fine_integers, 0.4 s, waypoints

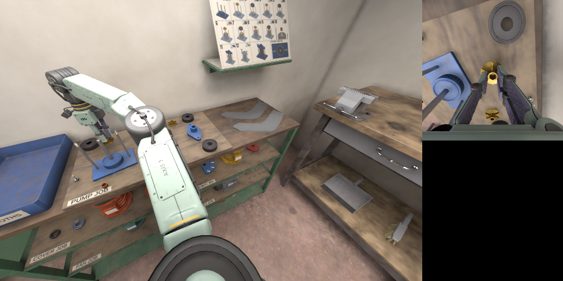R 756 423 78, 0 0 -100, 99 11 0, 18. Base. Camera 239 -8 487, 74 -7 -67, -9 -100 0
75564,42258,7805,20908,23417,49,1816,0,0,0

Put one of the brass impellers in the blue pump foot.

67406,37522,21824,24850,19287,-1,990,-4,-2,-1
